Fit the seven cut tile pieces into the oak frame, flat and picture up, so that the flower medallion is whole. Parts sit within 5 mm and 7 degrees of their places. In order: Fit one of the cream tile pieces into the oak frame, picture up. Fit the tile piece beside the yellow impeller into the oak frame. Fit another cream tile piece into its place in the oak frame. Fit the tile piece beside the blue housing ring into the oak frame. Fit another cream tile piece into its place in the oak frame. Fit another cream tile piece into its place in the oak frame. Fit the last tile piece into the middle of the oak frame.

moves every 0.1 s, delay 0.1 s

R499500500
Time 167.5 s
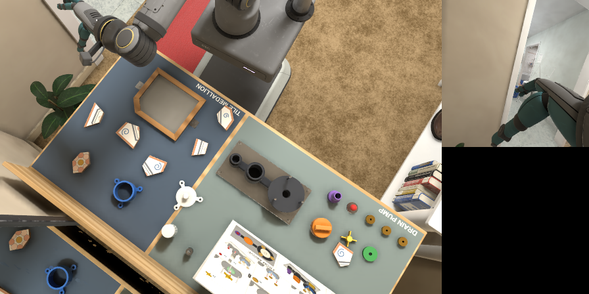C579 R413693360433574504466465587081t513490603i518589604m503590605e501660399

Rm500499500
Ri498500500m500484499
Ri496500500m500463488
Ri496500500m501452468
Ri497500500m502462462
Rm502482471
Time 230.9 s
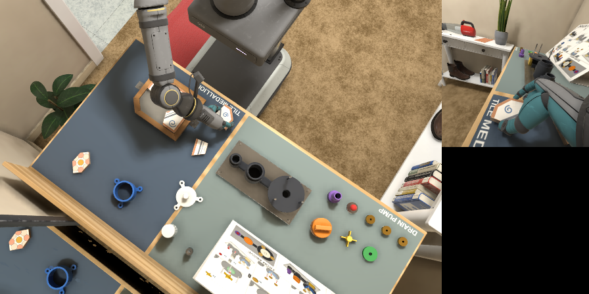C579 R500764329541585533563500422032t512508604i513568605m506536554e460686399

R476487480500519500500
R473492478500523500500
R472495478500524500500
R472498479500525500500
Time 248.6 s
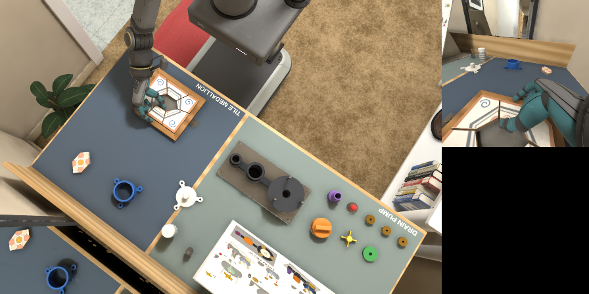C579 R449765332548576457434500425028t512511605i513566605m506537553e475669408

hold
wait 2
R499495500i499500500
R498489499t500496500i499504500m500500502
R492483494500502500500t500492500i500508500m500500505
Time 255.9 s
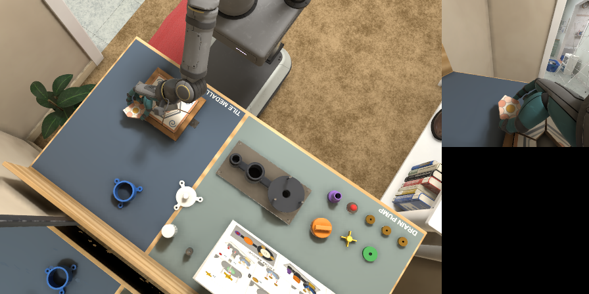C579 R437758333452576457433500575030t513510604i513566605m506538553e493670390

R534500518501524499500
R534500515500523500500
R532501512500522500500
R529504506500519500500
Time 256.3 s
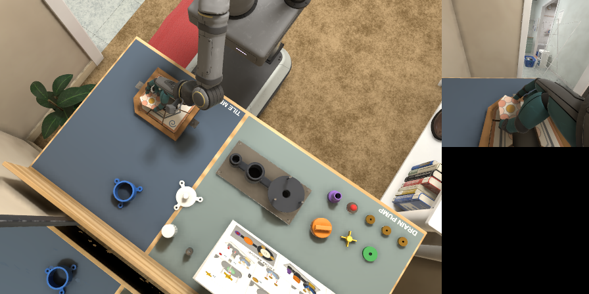C579 R449758340442576472456500590030t513510604i513566605m506538553e496671388

R523506501500515499500
R515509498500510499500
R507510498
R502508498
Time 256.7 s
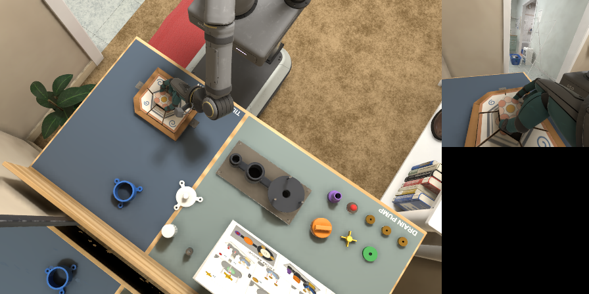C579 R456760341438577482472500596030t513510604i513566605m506538553e497674384

hold
hold
hold
R500502501
R500504501
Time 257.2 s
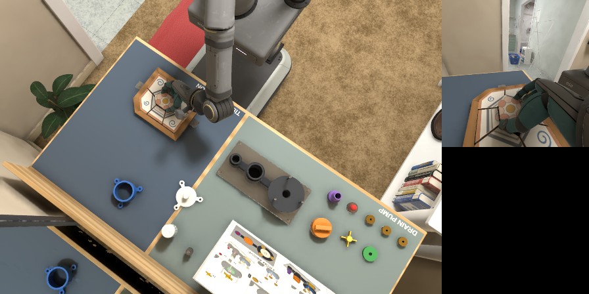C579 R457762340438577482472500596030t513510604i513566605m506538553e497676382

R500505501500499500500
R499504500t501509499i500492499
Rt500503500i500497500
Rt500499500i500501500
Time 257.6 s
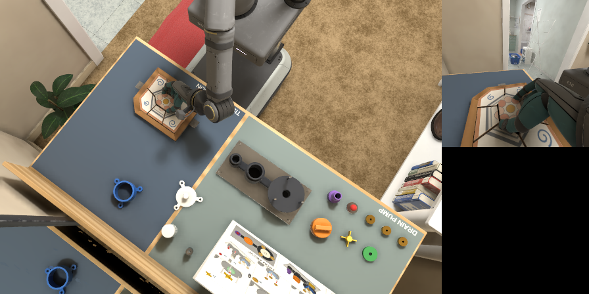C579 R457763341439577482472500596030t513510604i512567605m506538553e497676382

Rt500499500
Rt500498500i500502500
Rt500497500i500502500
Rt500496500i501503500
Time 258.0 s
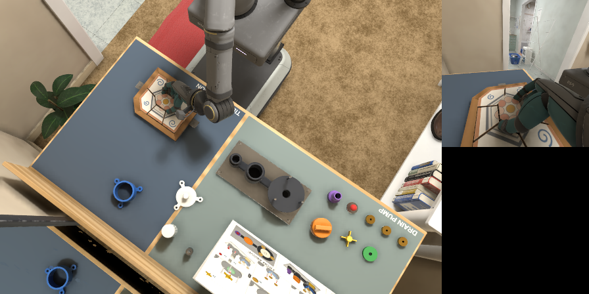C579 R457763340439577482472500596033t513508605i512569605m506538553e497676382

Rt500497500
Ri500501500
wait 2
R500494500
R500486500t500497500i500504500m500500502
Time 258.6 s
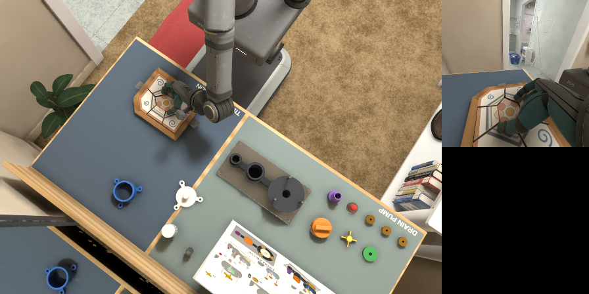C579 R457763340439577482472500596037t513505605i513571605m506538553e497676382

R500471501t500492500i500510500m500499505
R500458502t500491500i500512500m500500505
R502446506m500500505
R504442510m500500505
